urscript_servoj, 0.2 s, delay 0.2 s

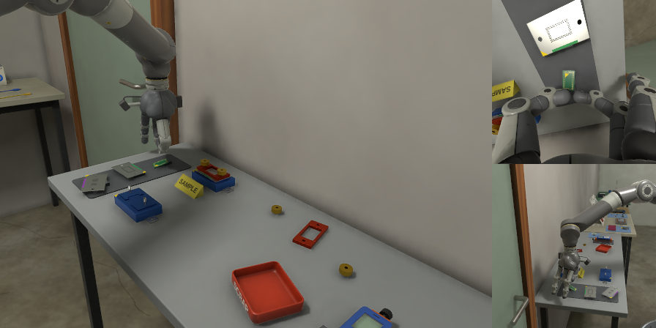R joints -38 72 15 48 -37 74 -58, 593 516 50, 0 -1 -100, 4 100 -1, 3, tips 0 -18 156, 30 101 174, 0 9 157, -30 101 174. Torso joints 867. Camera 375 -474 457, 41 82 -41, 90 -43 4
servoj([-0.6642, 1.2540, 0.2616, 0.8293, -0.6418, 1.2836, -1.0040])
rq_move(249)
set_thumb([0.000, -0.018, 0.156])
set_index([0.030, 0.101, 0.174])
set_middle([0.000, 0.009, 0.157])
set_ring([-0.030, 0.101, 0.174])
set_torso([0.867])

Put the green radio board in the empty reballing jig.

servoj([-0.6646, 1.2485, 0.2614, 0.8310, -0.6422, 1.2887, -1.0057])
rq_move(239)
set_thumb([0.000, -0.020, 0.158])
set_index([0.030, 0.124, 0.157])
set_middle([0.000, 0.018, 0.160])
set_ring([-0.030, 0.124, 0.157])
